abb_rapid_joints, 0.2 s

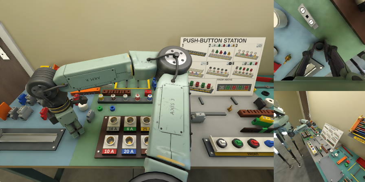R joints -3 108 -83 123 -71 86 153, 375 362 23, 0 0 -100, -44 -90 1, 30. Torso joints 570. Base. Camera 232 31 484, 67 27 -69, 38 -93 0
MoveAbsJ [-3.3,108.3,-83.1,123.0,-70.7,85.7,152.7], vmax, fine, tool0;
g_MoveTo 30.1;
Set_torso [569.8];
Set_base [0.0,0.0,0.0];

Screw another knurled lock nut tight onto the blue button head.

MoveAbsJ [-3.2,108.7,-82.4,122.7,-69.9,86.1,152.6], vmax, fine, tool0;
g_MoveTo 20.3;
Set_base [0.0,0.1,0.0];
